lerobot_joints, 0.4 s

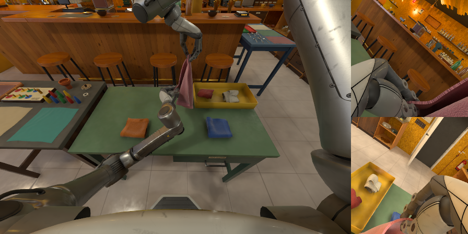R joints 128 20 -119 71 122 -103 149, 678 -66 1187, 2 -7 -100, -7 -100 7, 0, tips 17 43 134, 25 58 135, 6 58 134, -11 53 132. L joints 28 11 -47 105 -40 -71 144, 679 -1 1009, 80 -56 -22, -58 -81 -1, 0, tips 17 -40 136, 25 -54 136, 7 -54 137, -11 -52 132. Torso joints 721. Base. Head 0 50. Camera 133 0 1415, 64 0 -77, 0 -100 0
{"right_j1.pos": 128.3, "right_j2.pos": 20.2, "right_j3.pos": -118.6, "right_j4.pos": 71.1, "right_j5.pos": 122.1, "right_j6.pos": -102.7, "right_j7.pos": 148.8, "right_grip.pos": 0, "right_thumb_x.pos": 17.4, "right_thumb_y.pos": 43.3, "right_thumb_z.pos": 133.5, "right_index_x.pos": 24.9, "right_index_y.pos": 57.7, "right_index_z.pos": 135.3, "right_middle_x.pos": 6.2, "right_middle_y.pos": 57.6, "right_middle_z.pos": 134.4, "right_ring_x.pos": -11.1, "right_ring_y.pos": 52.9, "right_ring_z.pos": 131.7, "left_j1.pos": 28.1, "left_j2.pos": 10.6, "left_j3.pos": -46.7, "left_j4.pos": 104.5, "left_j5.pos": -40.5, "left_j6.pos": -71.0, "left_j7.pos": 143.8, "left_grip.pos": 0, "left_thumb_x.pos": 16.7, "left_thumb_y.pos": -40.0, "left_thumb_z.pos": 135.8, "left_index_x.pos": 24.8, "left_index_y.pos": -54.0, "left_index_z.pos": 135.6, "left_middle_x.pos": 7.2, "left_middle_y.pos": -54.4, "left_middle_z.pos": 137.3, "left_ring_x.pos": -10.9, "left_ring_y.pos": -51.6, "left_ring_z.pos": 131.5, "t1.pos": 721.0, "forward.pos": 0.0, "left.pos": 0.0, "turn_left.pos": 0.0, "pan.pos": -0.1, "tilt.pos": 49.9}

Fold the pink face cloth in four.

{"right_j1.pos": 131.2, "right_j2.pos": 24.8, "right_j3.pos": -118.9, "right_j4.pos": 82.8, "right_j5.pos": 115.8, "right_j6.pos": -94.4, "right_j7.pos": 145.4, "right_grip.pos": 0, "right_thumb_x.pos": 18.2, "right_thumb_y.pos": 58.2, "right_thumb_z.pos": 127.7, "right_index_x.pos": 22.8, "right_index_y.pos": 47.5, "right_index_z.pos": 131.2, "right_middle_x.pos": 6.1, "right_middle_y.pos": 55.3, "right_middle_z.pos": 133.2, "right_ring_x.pos": -11.1, "right_ring_y.pos": 52.9, "right_ring_z.pos": 131.7, "left_j1.pos": 28.7, "left_j2.pos": 12.5, "left_j3.pos": -46.1, "left_j4.pos": 107.7, "left_j5.pos": -35.3, "left_j6.pos": -71.7, "left_j7.pos": 139.2, "left_grip.pos": 0, "left_thumb_x.pos": 19.6, "left_thumb_y.pos": -64.7, "left_thumb_z.pos": 127.2, "left_index_x.pos": 21.9, "left_index_y.pos": -42.0, "left_index_z.pos": 131.0, "left_middle_x.pos": 6.0, "left_middle_y.pos": -45.2, "left_middle_z.pos": 132.8, "left_ring_x.pos": -10.9, "left_ring_y.pos": -52.0, "left_ring_z.pos": 131.5, "t1.pos": 721.0, "forward.pos": -0.1, "left.pos": 0.0, "turn_left.pos": 0.0, "pan.pos": -0.1, "tilt.pos": 49.9}
